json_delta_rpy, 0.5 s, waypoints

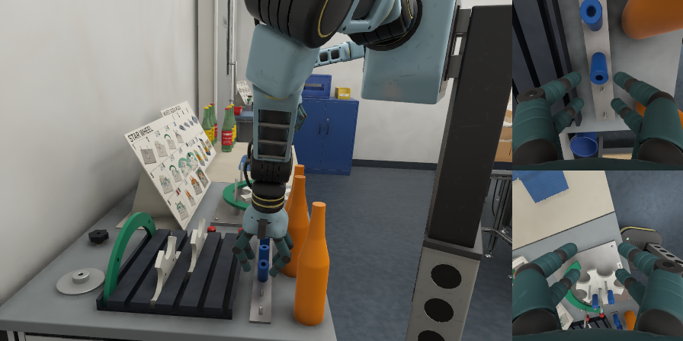R 462 -307 212, -2 -3 -100, -99 -14 3, 46, tips 18 -31 131, 19 31 131, -19 31 130, -19 -31 130. L 216 321 48, 11 -13 -99, -94 -34 -6, 36, tips 19 26 131, 19 -26 131, -19 -26 131, -19 26 131. Base. Camera -78 879 426, 47 -83 -29, -86 -50 4

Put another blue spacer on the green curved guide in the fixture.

{"right": {"position": {"x": -0.2, "y": 0.1, "z": 0.1}, "grip": 0.42, "thumb": {"thumb_x": 0.0, "thumb_y": 0.1, "thumb_z": -0.4}, "index": {"index_x": 0.0, "index_y": 0.0, "index_z": 0.1}, "middle": {"middle_x": 0.0, "middle_y": -0.2, "middle_z": 0.0}, "ring": {"ring_x": 0.0, "ring_y": -0.4, "ring_z": 0.1}}, "left": {"position": {"x": -0.2, "y": -0.9, "z": -17.3}, "rotation": {"roll": 0.1, "pitch": 0.1, "yaw": 0.1}, "index": {"index_x": 0.0, "index_y": 0.7, "index_z": -0.1}, "middle": {"middle_x": 0.0, "middle_y": 0.4, "middle_z": -0.3}, "ring": {"ring_x": 0.0, "ring_y": 0.3, "ring_z": 0.1}}, "base": {"forward": 0.0, "left": 0.1, "turn_left": 0.0}}
